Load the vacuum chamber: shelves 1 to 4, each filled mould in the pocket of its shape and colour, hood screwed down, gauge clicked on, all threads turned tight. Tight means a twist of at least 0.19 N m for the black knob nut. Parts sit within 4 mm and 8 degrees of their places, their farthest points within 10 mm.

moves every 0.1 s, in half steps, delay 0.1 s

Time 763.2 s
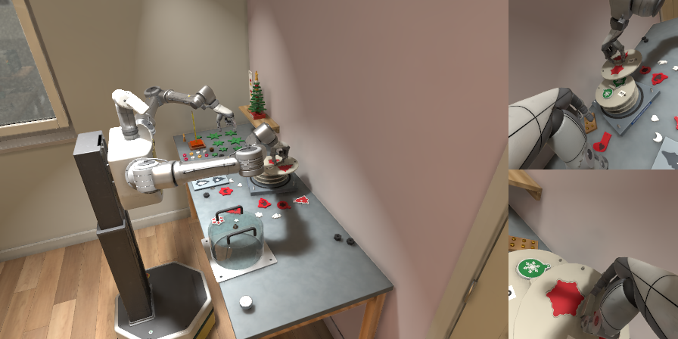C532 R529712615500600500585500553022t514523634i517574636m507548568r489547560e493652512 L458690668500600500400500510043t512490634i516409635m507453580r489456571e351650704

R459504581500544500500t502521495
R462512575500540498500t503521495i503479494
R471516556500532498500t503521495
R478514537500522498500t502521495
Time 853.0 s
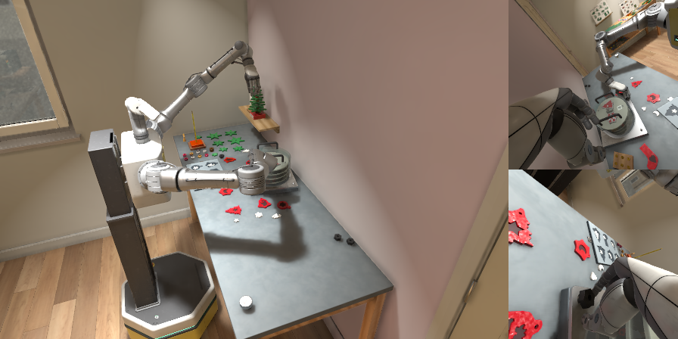C532 R497745609517593533412500548017t515528634i516575636m506547580r489543571e494668503 L495646698501600500463500593038t514476634i525422636m507422636r489422631e415635699

R466496458
R489498454i500501500
R514498472
R531500509t501504500
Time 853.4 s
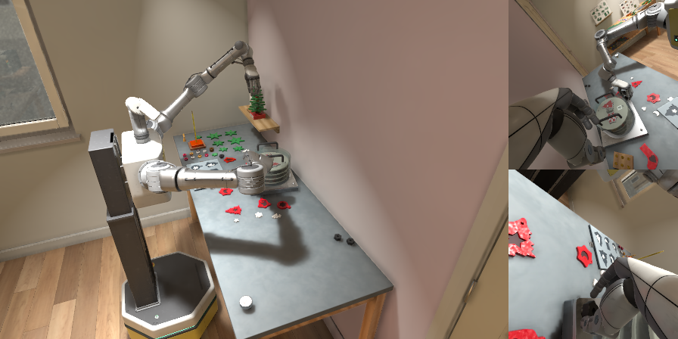C532 R493745604518593533412500548018t515526634i517574635m506547580r489543571e493666498 L494646698501600500463500593038t514476634i525422636m507422636r489422631e415635699

R529500537t500501500
R508500542i499496500e509504544
R482500526t500499500i500495500
R465498489
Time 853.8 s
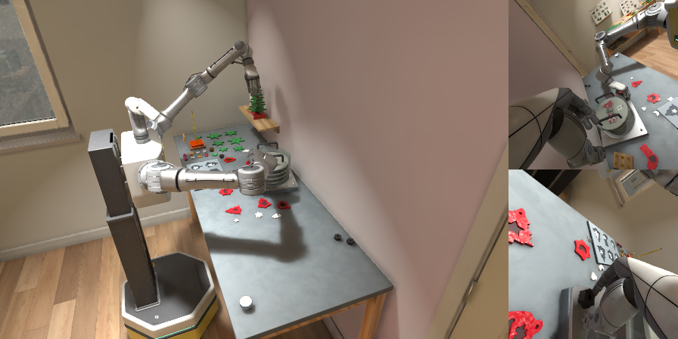C532 R497745609517593533412500548017t515528634i516576635m506547580r489543571e494667503 L495646698501600500463500593038t514476634i525422636m507422636r489422631e415635699

R468496459i500499500
R491498454
R514498472t501506500
R531500509t501504500
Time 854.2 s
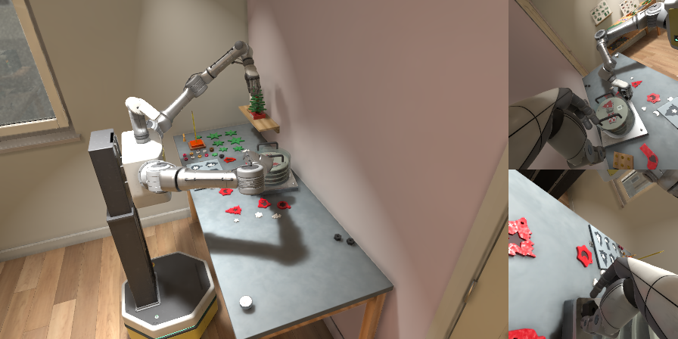C532 R492745604518593533412500548020t514524634i517574636m506547580r489543571e493665498 L494646698501600500463500593038t514476634i525422636m507422636r489422631e415635699

R528500539t500501500e511516544
R508500542e509504544
R482500526i500495499
R465498489
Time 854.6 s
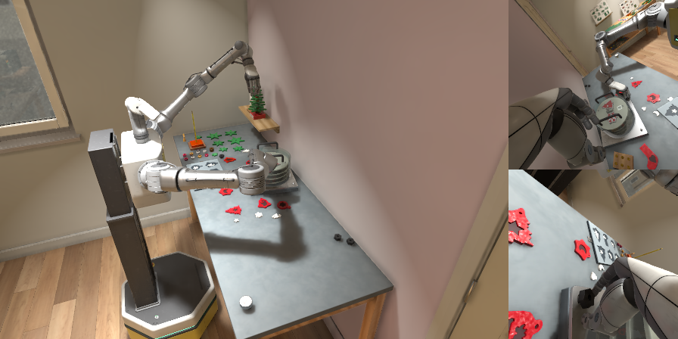C532 R497745609517593533412500548017t515528634i516575636m506547580r489543571e494667503 L495646698501600500463500593038t514476634i525422636m507422636r489422631e415635699

R468496459i500499500
R491498454
R514498472t501505499
R531498509t501504499e505514517
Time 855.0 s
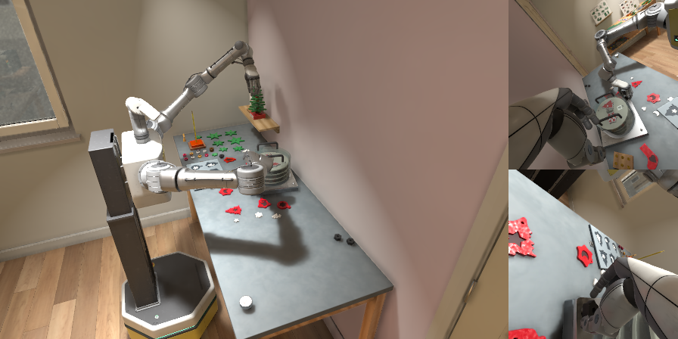C532 R493745604518593533412500548018t514526635i517574636m506547580r489543571e493666498 L494646698501600500463500593038t514476634i525422636m507422636r489422631e415635699

R527500536t500501500e511514544
R508500542e509504544
R482500526t500499500i500495499
R465498489
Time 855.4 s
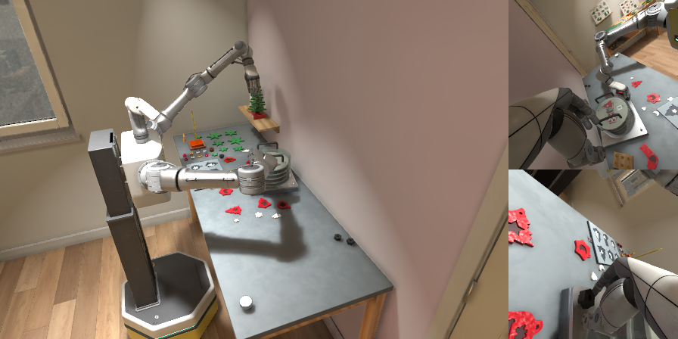C532 R497745609517593533412500548017t515528634i517575636m506547580r489543571e494667503 L495646698501600500463500593038t514476634i525422636m507422636r489422631e415635699

R468496459i499500500
R491498454
R515500470t501506499
R529498508t501506500
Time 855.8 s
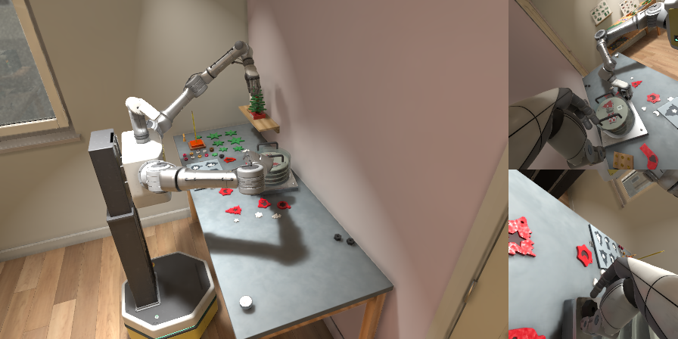C532 R493745604518593533412500548019t514525634i516574636m506547580r489543571e493666498 L494646698501600500463500593038t514476634i525422636m507422636r489422631e415635699

R526500538t500502500e511510546
R506500541
R484498526t500499500i500494499
R467498489i500498499
